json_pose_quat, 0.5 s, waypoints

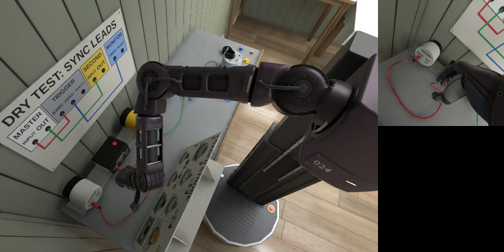R 384 -447 905, 7 1 -100, 17 -98 0, 24, tips 13 21 104, 20 57 105, 5 58 105, -9 34 55, -18 33 50. Base. Camera 420 -205 1644, -43 -25 -87, -57 82 5
{"arm": {"position": [0.384, -0.447, 0.905], "rotation": [0.003, -0.996, -0.087, -0.034], "gripper": 0.024, "thumb": [0.013, 0.021, 0.104], "index": [0.020, 0.057, 0.105], "middle": [0.005, 0.058, 0.105], "ring": [-0.009, 0.034, 0.055], "little": [-0.018, 0.033, 0.050]}, "base": [0.000, 0.000, 0.000]}

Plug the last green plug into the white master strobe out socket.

{"arm": {"position": [0.382, -0.448, 0.906], "rotation": [0.004, -0.996, -0.087, -0.035], "thumb": [0.012, 0.021, 0.104], "little": [-0.017, 0.033, 0.050]}, "base": [-0.071, -0.012, -0.002]}
